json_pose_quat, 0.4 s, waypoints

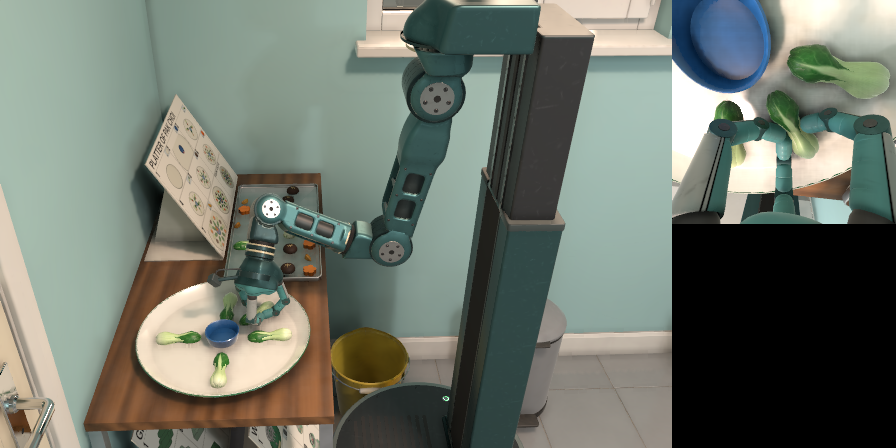R 416 63 7, 0 0 -100, -30 -95 0, 13, tips 0 -7 135, 25 15 137, -7 4 136. Base. Camera 300 1148 935, -3 -84 -54, -100 3 1
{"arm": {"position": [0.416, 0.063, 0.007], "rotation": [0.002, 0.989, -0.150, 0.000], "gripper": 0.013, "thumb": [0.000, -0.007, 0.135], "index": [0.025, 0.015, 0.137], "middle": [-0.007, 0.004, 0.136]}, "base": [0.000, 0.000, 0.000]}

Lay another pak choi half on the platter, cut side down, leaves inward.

{"arm": {"position": [0.416, 0.063, 0.006], "rotation": [0.002, 0.989, -0.151, 0.000], "gripper": 0.042, "thumb": [0.000, -0.030, 0.137], "index": [0.025, 0.015, 0.136], "middle": [-0.027, 0.016, 0.136]}}
